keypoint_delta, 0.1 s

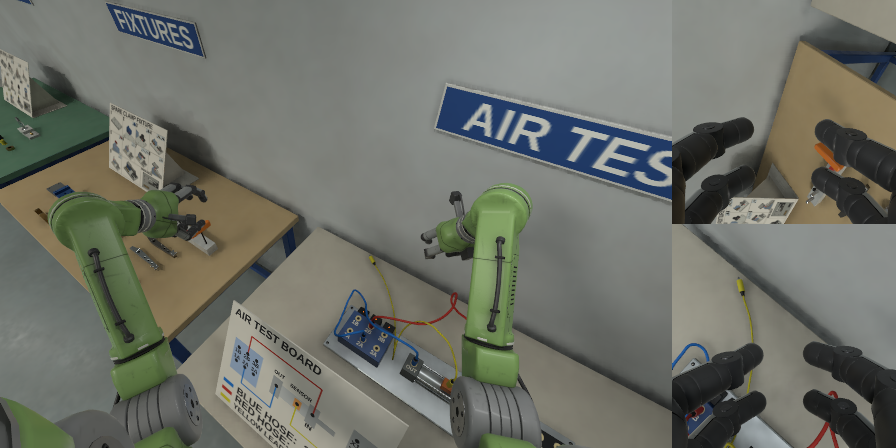R 252 565 447, -6 91 42, 99 1 13, 26, tips 18 -21 147, 18 21 147, -18 21 146, -18 -21 146. L -329 482 490, 16 64 75, -13 77 -63, 40, tips 18 28 146, 18 -28 146, -18 -28 147, -18 28 147. Base. Camera 862, 0 73 68, 100 0 0

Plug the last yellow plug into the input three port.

R478540533500499502500501498t500500500i500500500m500500500r500500500 L500501501500496503499503498t500500500i500500500m500500500r500500500 B500500500
